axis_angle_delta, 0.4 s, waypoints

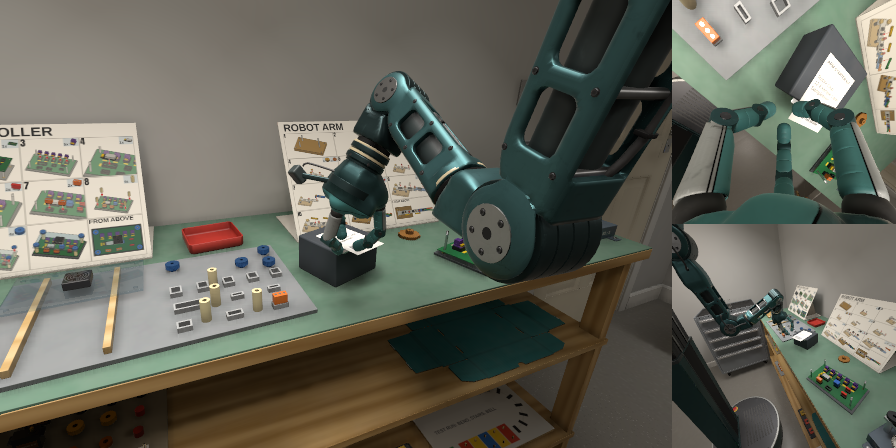R 462 7 109, 38 -10 -92, 36 -90 25, 23, tips 0 -20 152, 17 10 152, -17 10 152. Base. Camera -46 290 365, 83 -43 -36, -45 -89 3

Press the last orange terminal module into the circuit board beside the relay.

position: -5.1 7.5 -0.4; rotation: 0.29 0.49 -0.82 41.0; gripper: 2.3; thumb: 0.0 0.0 -0.1; index: 0.0 0.0 0.0; middle: 0.0 0.0 0.0
